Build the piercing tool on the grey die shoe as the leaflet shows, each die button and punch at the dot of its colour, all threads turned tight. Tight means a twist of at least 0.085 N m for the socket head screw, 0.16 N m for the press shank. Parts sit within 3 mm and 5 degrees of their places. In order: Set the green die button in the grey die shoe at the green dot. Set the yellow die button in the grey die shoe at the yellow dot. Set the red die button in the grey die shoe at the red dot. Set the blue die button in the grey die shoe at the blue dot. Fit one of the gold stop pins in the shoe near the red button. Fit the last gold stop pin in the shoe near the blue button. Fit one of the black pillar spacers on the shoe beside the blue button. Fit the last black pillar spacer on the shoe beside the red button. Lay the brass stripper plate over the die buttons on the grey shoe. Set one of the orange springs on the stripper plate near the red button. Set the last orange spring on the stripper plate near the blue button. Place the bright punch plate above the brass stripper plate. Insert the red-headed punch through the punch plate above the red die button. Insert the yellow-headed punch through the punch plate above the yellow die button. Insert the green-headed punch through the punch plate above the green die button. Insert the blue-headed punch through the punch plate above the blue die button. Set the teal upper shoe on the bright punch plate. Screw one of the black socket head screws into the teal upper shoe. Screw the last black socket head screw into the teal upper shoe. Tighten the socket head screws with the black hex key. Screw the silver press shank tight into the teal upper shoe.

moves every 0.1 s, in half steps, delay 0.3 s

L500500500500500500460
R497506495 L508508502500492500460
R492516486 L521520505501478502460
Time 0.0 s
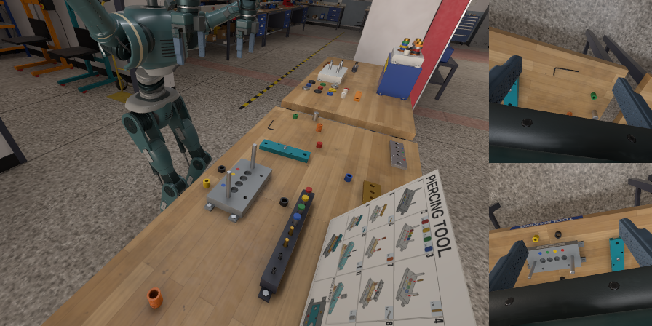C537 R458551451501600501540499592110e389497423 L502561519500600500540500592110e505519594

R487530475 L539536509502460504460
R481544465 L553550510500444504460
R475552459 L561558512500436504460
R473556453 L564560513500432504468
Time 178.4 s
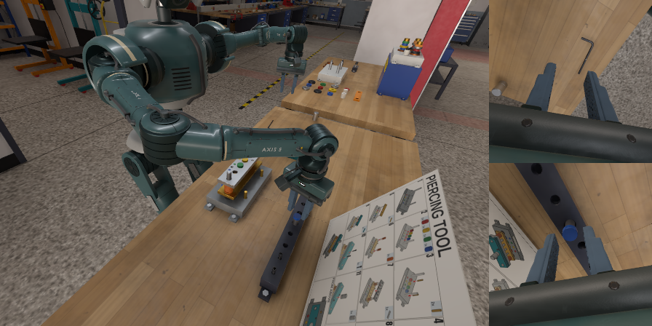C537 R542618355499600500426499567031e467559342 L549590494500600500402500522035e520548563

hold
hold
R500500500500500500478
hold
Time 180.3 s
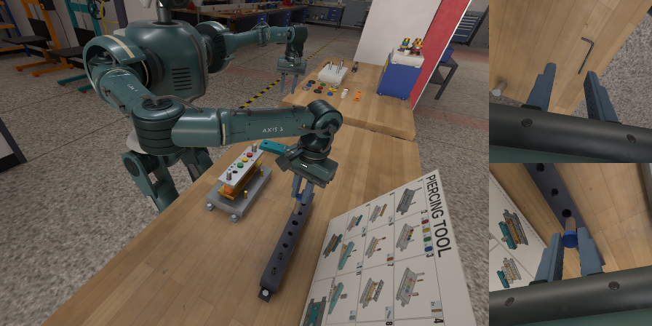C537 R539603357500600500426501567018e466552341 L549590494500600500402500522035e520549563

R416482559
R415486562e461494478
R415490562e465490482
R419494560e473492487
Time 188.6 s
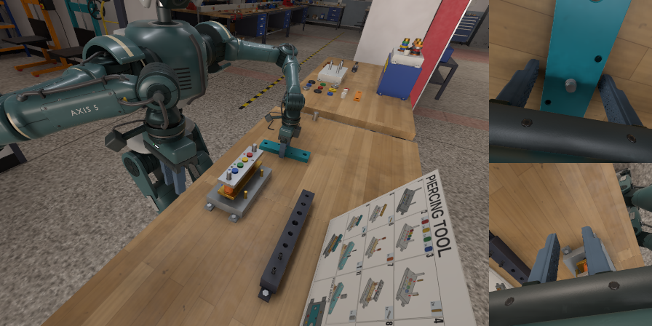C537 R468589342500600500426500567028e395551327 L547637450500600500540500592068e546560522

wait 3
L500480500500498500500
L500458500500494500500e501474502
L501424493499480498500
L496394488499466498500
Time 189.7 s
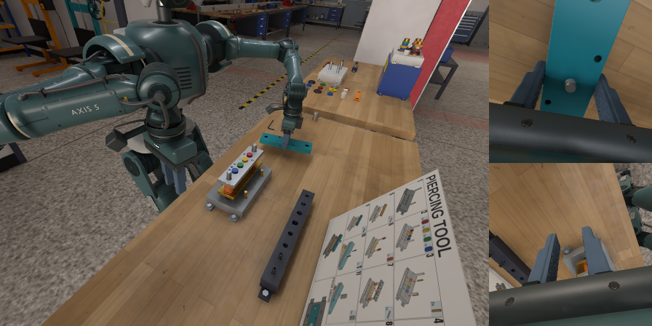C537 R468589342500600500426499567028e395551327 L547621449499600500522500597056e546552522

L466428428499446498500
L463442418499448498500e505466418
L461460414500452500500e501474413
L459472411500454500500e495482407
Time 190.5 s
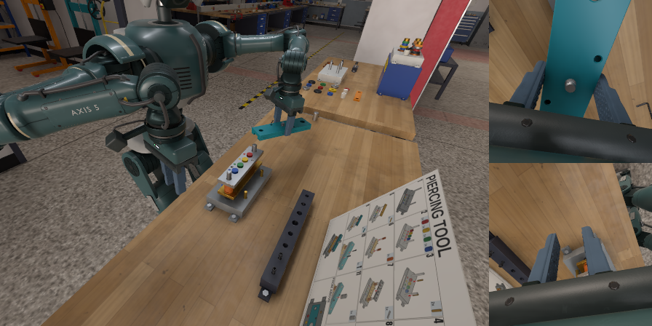C537 R468589342499600500426499567028e395551327 L534597422500600501451499587056e548541496

L459496411500460500500e464494413
L461500419499462498500e462498421
L469504437499466498500e468502440
L481508460498476501500e479508461
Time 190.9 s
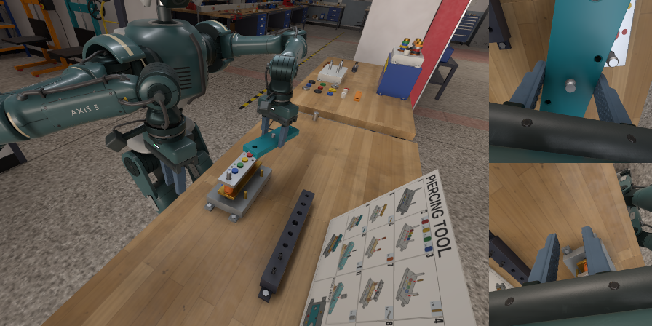C537 R468589342500600500426499567028e395551327 L524597402500600501426500567056e542540475

L492502481498486501500e490506481
Le497498495
L500490500
hold
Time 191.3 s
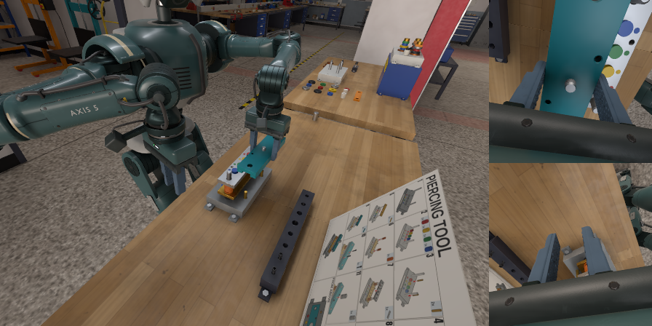C537 R468589342500600500426499567028e395551327 L517599388500600501412500547056e535541461

L496492502
L479492511
L460490522
L441492530
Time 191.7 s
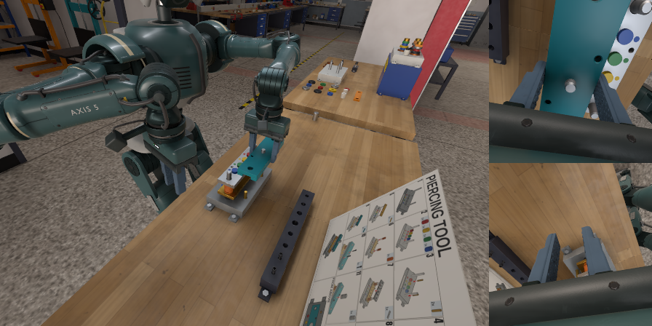C537 R468589342500600500426499567028e395550327 L517600387500600500411500545056e535541460

L436498530498502501500
L455508522
L479514511
R500500500 L495514503
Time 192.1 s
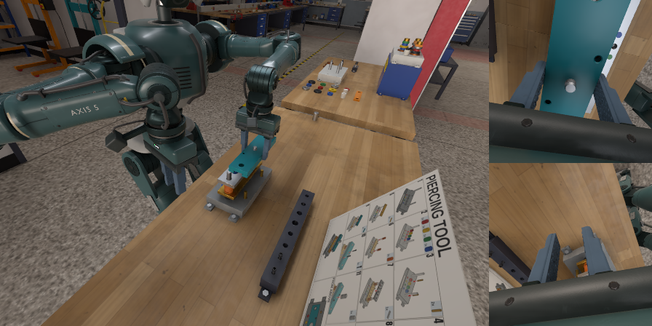C537 R468589342500600500426499567028e395550327 L509600391500600500411500545056e536541462

L498510501
L498508501
L498506501499500498500
hold
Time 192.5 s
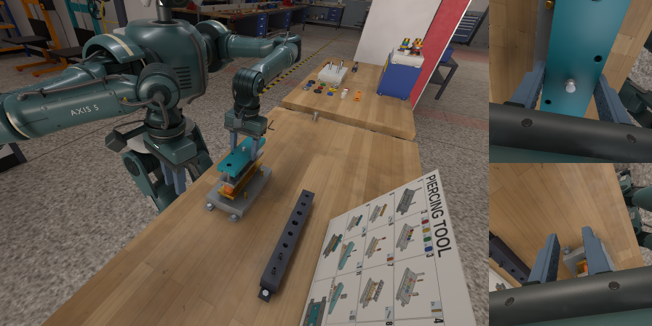C537 R468589342500600500426499567028e395550327 L503604394499600499411500546056e536542462

hold
hold
hold
L500498500
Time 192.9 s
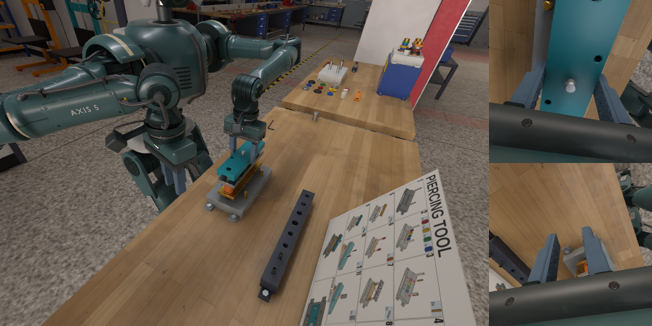C537 R468589342500600500426499567028e395550327 L503607394500600499411501546056e536544462

L498506501
L499510503
L498514501
L498504501
hold
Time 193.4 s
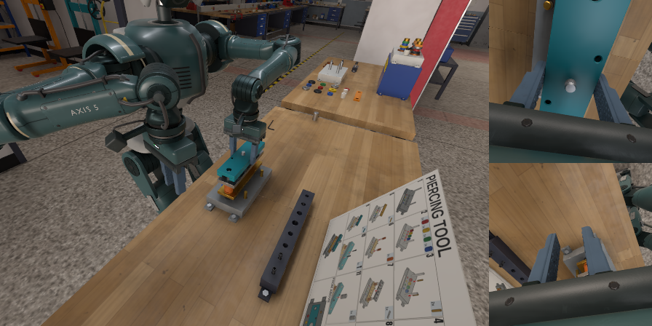C537 R468589342500600500426499567028e395550327 L503608394500600499411501545056e536544462

hold
L498500501498500501510
L498500501498500501509
hold
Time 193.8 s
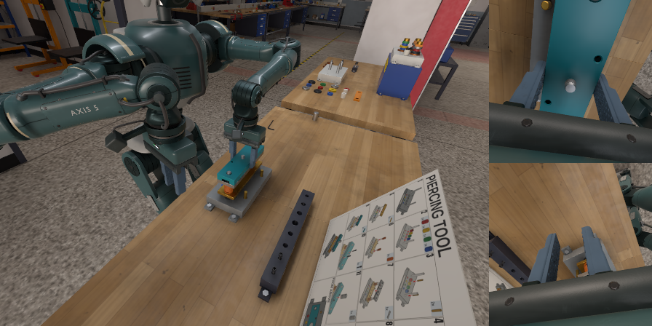C537 R468589342500600500426499567028e395550327 L503611394500600499411500546056e536546461

hold
hold
hold
R513506495500500500497 L500482500
R527512488 L501462502
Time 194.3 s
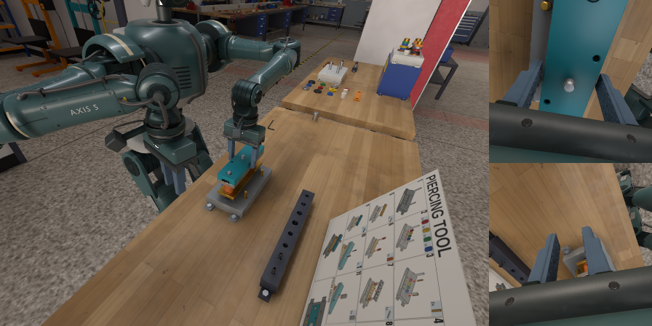C537 R468589342500600500426499567028e395550327 L503611394500600498411500546065e537546462

R544520481 L508452514
R555526475 L515456533
R563530473 L527468558
R568532470e561502492 L535478581e531476579
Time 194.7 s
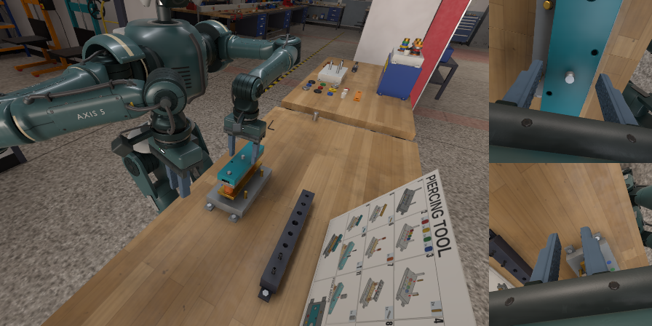C537 R472591340500600501426499567025e397551327 L503606394500600498411501546065e537544462

R570532469497500499500 L541482594502500499500e532482592
R570530469 L543484597e527492597
R570532469 L542486595e521494602
R570532469 L542486595
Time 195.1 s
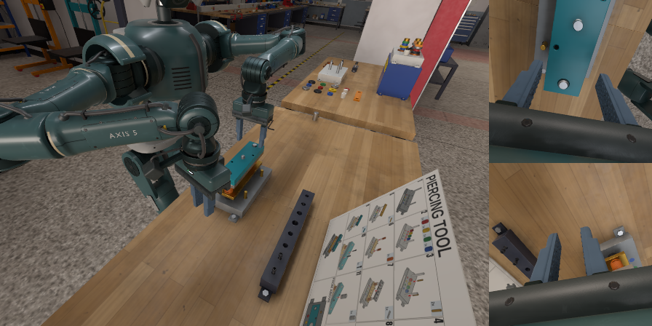C537 R486597334499600501426499567025e409552324 L509599408500600498411501546065e542539474

R570534469 L543484597503500501500
R568532470497500499500 L541484594
R567534468 L541486594
R567534468 L542486595
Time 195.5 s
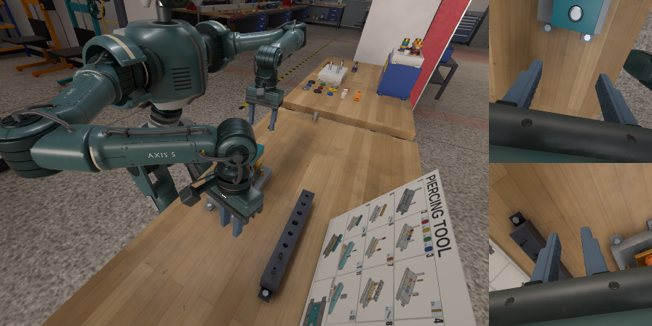C537 R501604328499600501426499567025e423554324 L519596429500600499411501546065e547537497

R562534471 L542486595
R555534475497500499500 L540486595e465506603
R539530484 L542486595e456506596
R524524489 L542486595
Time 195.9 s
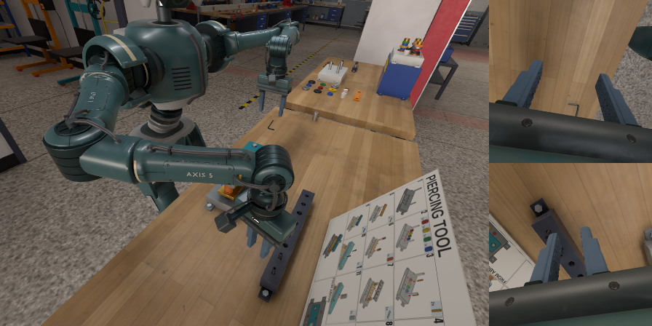C537 R516612322499600501426499567025e438557327 L528592450500600499411500546065e545539521

R511514494 L541486596503500501500
L542488595
L541492594
R500498500 L538496587
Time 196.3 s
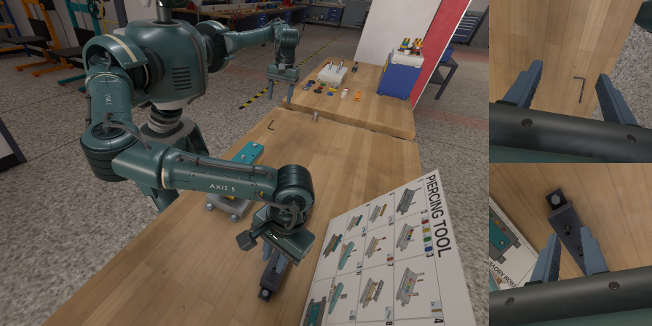C537 R523618319499600500426499567025e448560331 L538589470500600499411500546065e536541544

L530500568502500499500
L521506548
L511506521
L504502507
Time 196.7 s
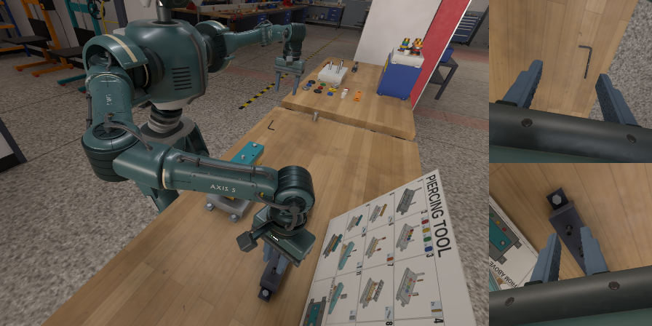C537 R523618319499600500426500567025e448560331 L546588490500600500411500546065e524546559

hold
hold
R504512503
R508526502
R505530502499498498500
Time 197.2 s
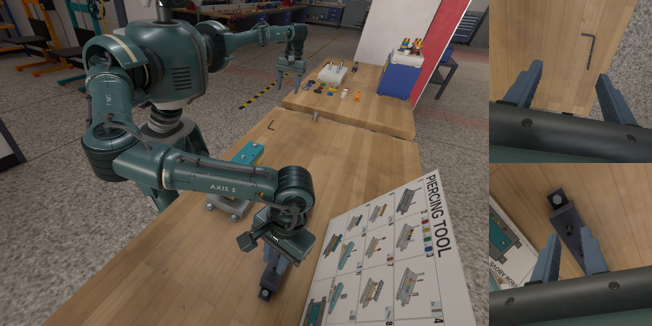C537 R523618319500600500426500567025e448560331 L548589494500600500411500546065e520548563

R500526500
R500516500e500498500
Re503494501
R500498500
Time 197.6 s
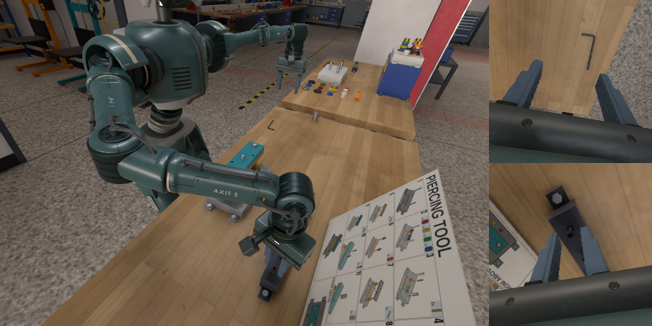C537 R525622319500600500426500567025e449562332 L549589494500600500411500546065e520548563

R497500499500500500475
hold
hold
hold
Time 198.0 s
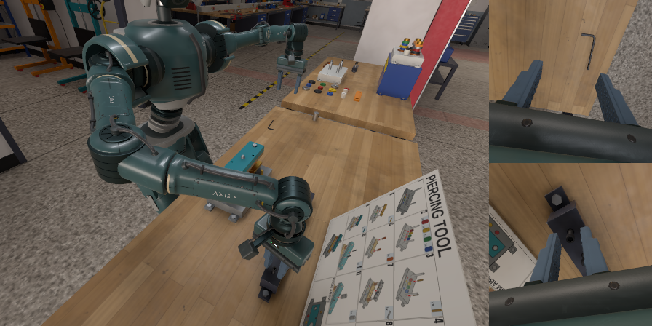C537 R525624319500600500426501567025e449562332 L549589494500600500411500546065e520548563

hold
hold
hold
hold
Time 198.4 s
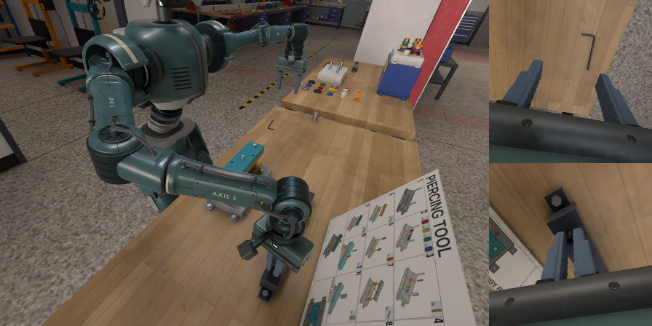C537 R524624319500600500426501567009e449562331 L548589494500600500411500546065e520548563

R501478502
R501454502
R499440510501490502500
R497440524501478502500
R494448544500470500500
R492458561502464499500
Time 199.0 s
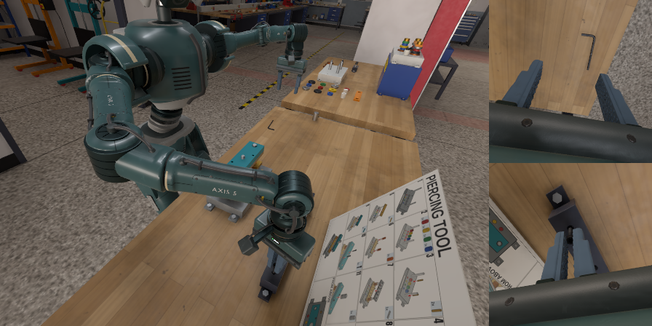C537 R524620319500600499426501567008e449560331 L548589494500600500411500546065e520548563

R490466574503462501500
R490470583501462502500
R488476584501464502500e499484498
R488480588501464502500
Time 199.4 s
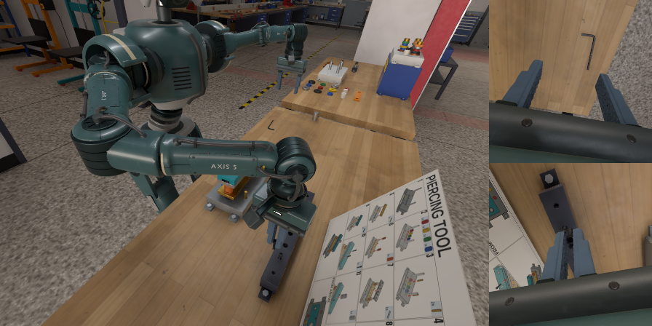C537 R523608328501600500413501550008e446556330 L548589494500600500411500546065e520548563

R486482592501462502500
R487482593503462501500
R487484593503462501500
R486486596501462502500
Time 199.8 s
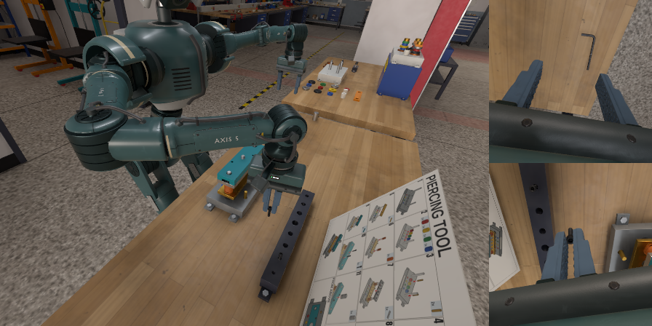C537 R520602346500600499403500523008e446553329 L548589494500600500411500546065e520548563

R486486596500462500500
R488486595502462499500
R487488593503462501500e539490522
R486490592501462502500e540486524
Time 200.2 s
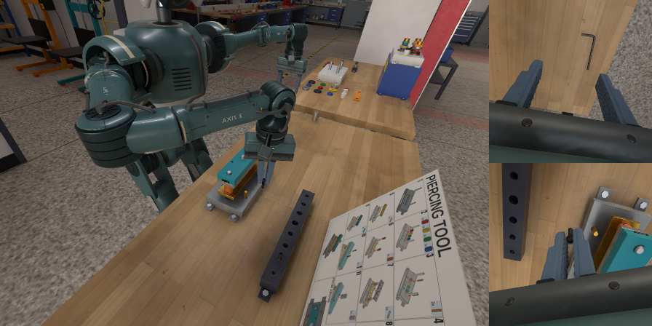C537 R517599366499600500400499494008e450552331 L548589494500600500411500546065e520548563

R487494586500464500500
R488496579500466500500
R491502559503472501500
R495508537503480501500
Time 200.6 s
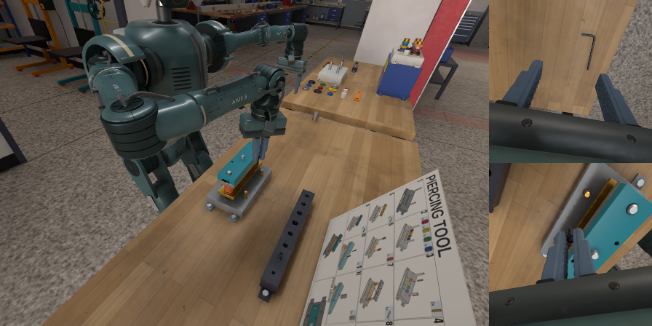C537 R514596387500600500406499466008e458550336 L548589494500600500411500546065e520548563

R498506517500490500500
R498502505500496500500
hold
R500500500
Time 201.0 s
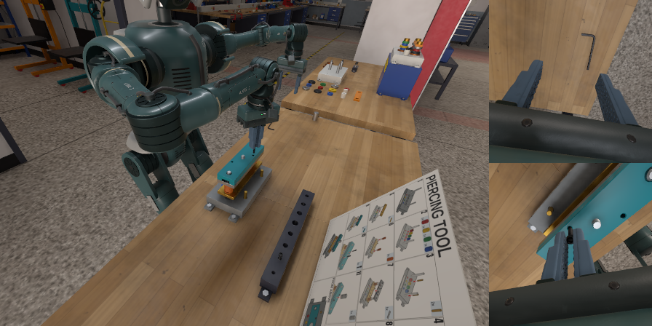C537 R512597400499600500415499447008e465551340 L548589494500600500411500546065e520549563

hold
R500504500
R500510500499500498500
R500512500
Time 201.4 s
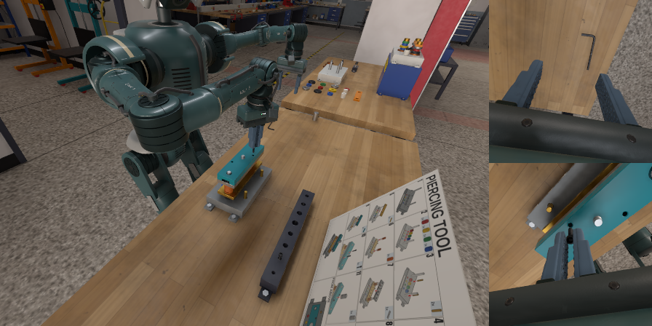C537 R512597400499600500416499446008e465551341 L548589494500600500411500546065e520549563

R500512500
R500512500
R499512498
R499512498
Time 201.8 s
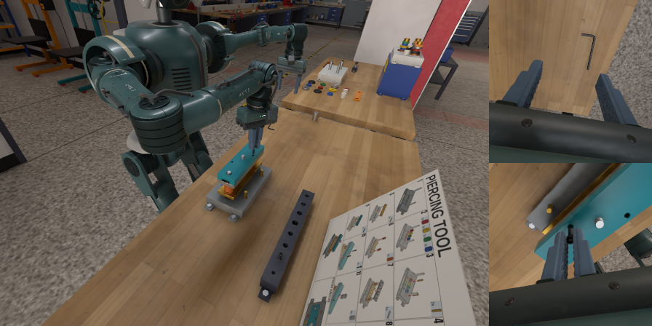C537 R512599401500600500416500446008e465552341 L548589494500600500411500546065e520549563

R500512500
R500510500
R500510500
R500512500
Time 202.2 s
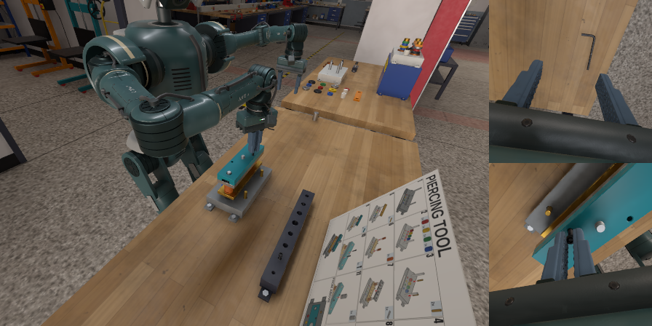C537 R512601400500600500416500446008e465553340 L548589494500600500411500546065e520549563

R500512500
R500510500
R500506500
R498504501
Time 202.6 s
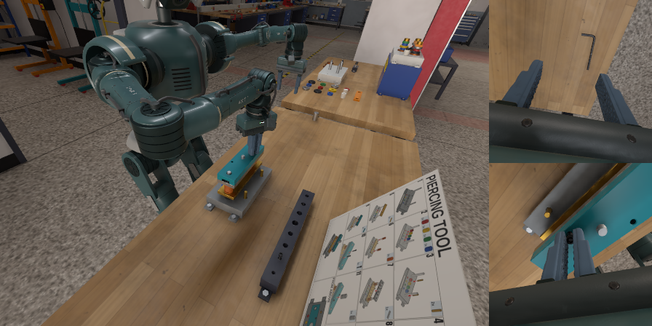C537 R512604400500600500416500446008e465554340 L548589494500600500411500546065e520549563

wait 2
R498504501500546500500
R498504501500594500500
R498504501500612500500e500498500
R498504501500614500500
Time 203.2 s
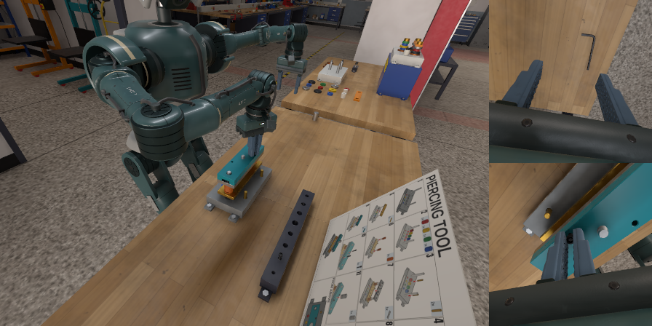C537 R512604400500600500416500446008e465555340 L548589494500600500411500546065e520549563

R498504501500614500500
R498504501501614502500
R500504500501614502500
R500504500500614500500e500498500
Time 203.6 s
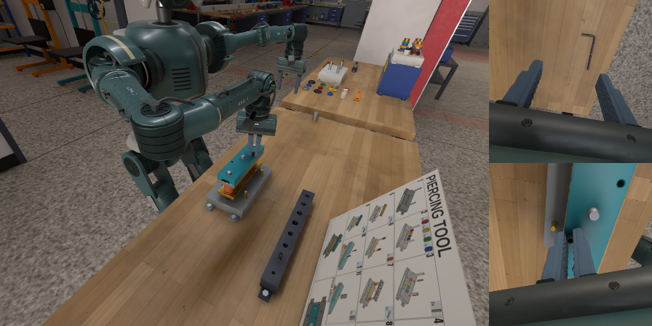C537 R512605400501600499402501518008e465555340 L548589494500600500411500546065e520548563

R500504500500616500500
R500504500500616500500
R500504500500616500500
R500504500500614500500
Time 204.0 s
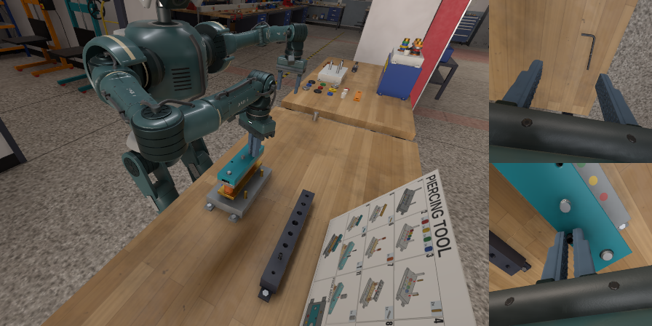C537 R512605400501600499448501585008e465555340 L548589494500600500411500546065e520548563

R500506500500612500500e500502500
R500506500500616500500
R500506500500614500500
R500506500500616500500e500504500
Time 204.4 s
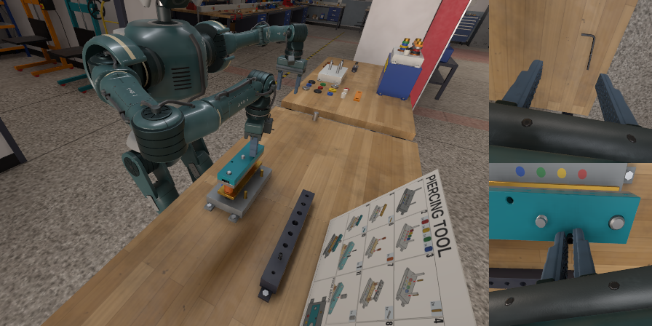C537 R512605400501600499529500596008e465556341 L548589494500600500411500546065e520548563

R500506500500614500500
R500506500500608500500
R499506498500588500500
R499506498500566500500e500498500
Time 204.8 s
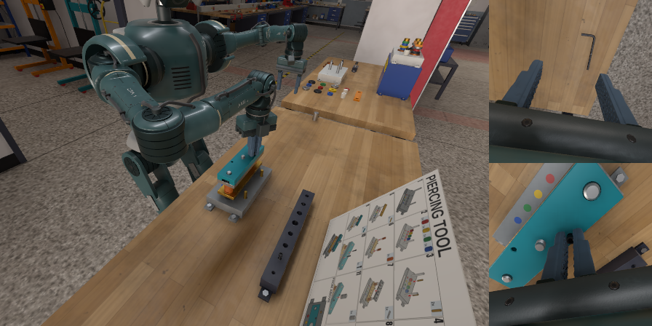C537 R512605400501600499592500540008e465556341 L548589494500600500411500546065e520548563

R499506498500536500500
R499506498500512500500
L502500499
hold
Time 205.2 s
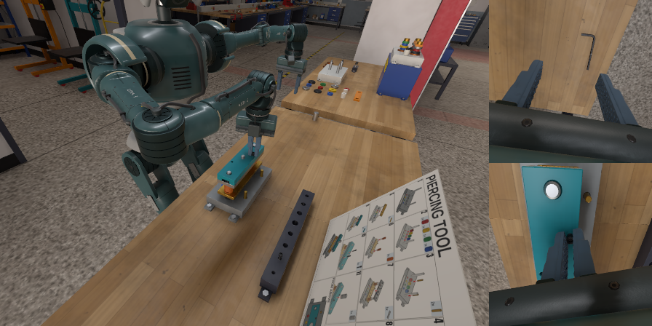C537 R512605400501600499597499476008e465556341 L548589494500600500411500546065e520548563

R500500500
hold
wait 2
R500500500500500500510
R500500500500500500508
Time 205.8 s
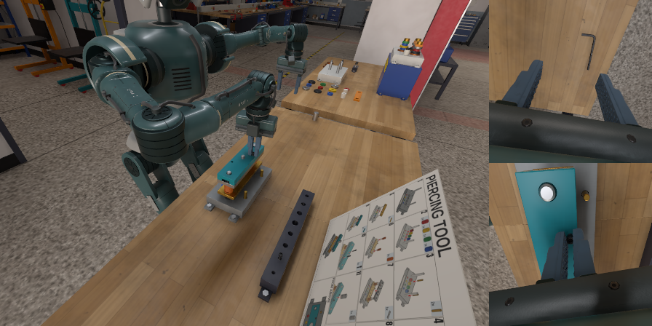C537 R512605400501600500596499471008e465556341 L549589494500600500411500546065e520548563

hold
hold
R500500500500496500500
R500502500500462500500
R499504498500418500500
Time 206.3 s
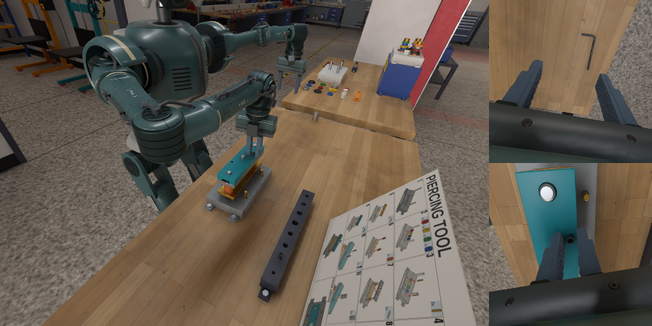C537 R512605400501600499596499470016e465556341 L549589494500600500411500546065e520548563

R499504498500394500500
R500502500500388500500
R500500500500386500500e500496500
R500500500498388501500
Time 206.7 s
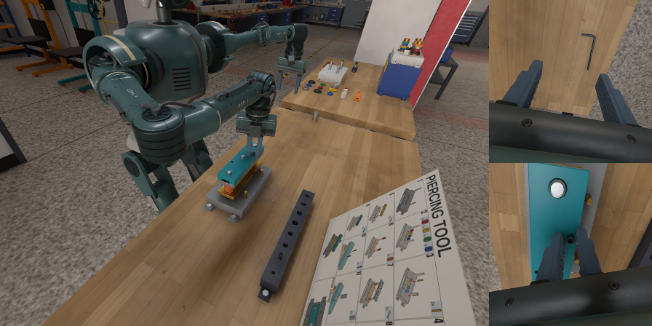C537 R512605400501600500600499500016e465557340 L549589494500600500411500546065e520548563

R500500500498386501500
R500500500500388500500
R500500500500386500500e500496500
R500500500500386500500
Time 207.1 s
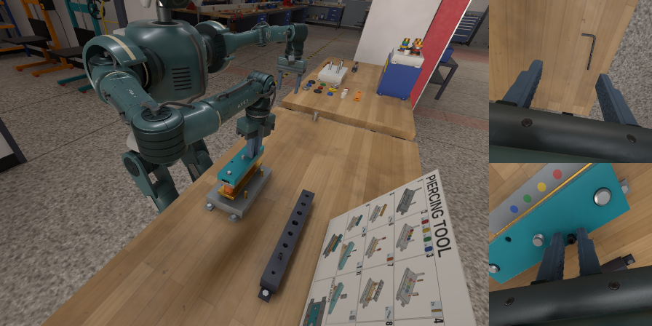C537 R512605400501600499567500575016e465556340 L549589494500600500411500546065e520548563

R501500502500386500500
R500500500500388500500e500492500
R500500500500388500500
R500500500500386500500
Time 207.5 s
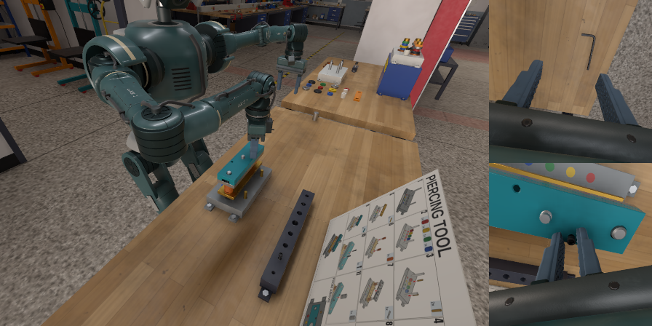C537 R512605400501600499488501599016e465556340 L548589494500600500411500546065e520548563

R500500500500388500500
R500500500500386500500
R500500500500386500500
R500500500499386498500e500494500
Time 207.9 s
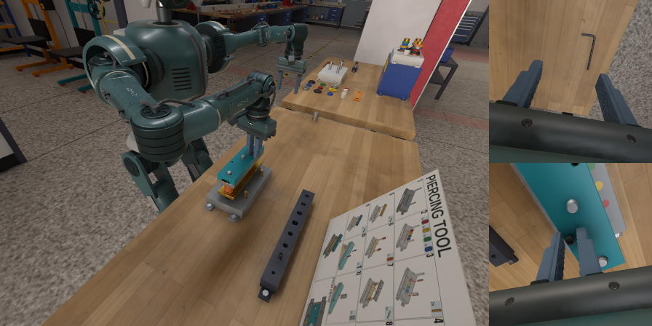C537 R512605400501600500419501558016e465555340 L549589494500600500411500546065e520548563

R500500500499386498500
R500500500500388500500
R500500500500388500500
R500500500500388500500e499492498
